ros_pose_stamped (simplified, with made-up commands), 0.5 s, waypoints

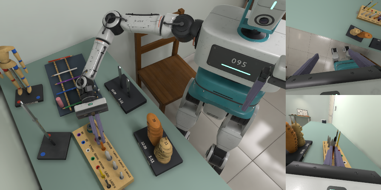R 529 -341 99, 61 75 -26, 77 -63 0, 8. L 349 129 418, 0 0 -100, 0 -100 0, 128. Base. Camera 761 -12 884, -52 -31 -80, -51 86 0
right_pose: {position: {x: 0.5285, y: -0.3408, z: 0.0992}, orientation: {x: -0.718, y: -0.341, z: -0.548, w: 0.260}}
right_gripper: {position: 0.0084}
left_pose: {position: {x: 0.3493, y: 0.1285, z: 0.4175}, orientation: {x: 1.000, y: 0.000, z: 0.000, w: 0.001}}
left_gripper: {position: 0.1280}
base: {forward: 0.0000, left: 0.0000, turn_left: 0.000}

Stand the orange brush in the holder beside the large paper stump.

right_pose: {position: {x: 0.5284, y: -0.3408, z: 0.0773}, orientation: {x: -0.718, y: -0.341, z: -0.549, w: 0.261}}
right_gripper: {position: 0.0184}
left_pose: {position: {x: 0.3493, y: 0.1284, z: 0.4175}, orientation: {x: 1.000, y: 0.000, z: -0.001, w: 0.001}}
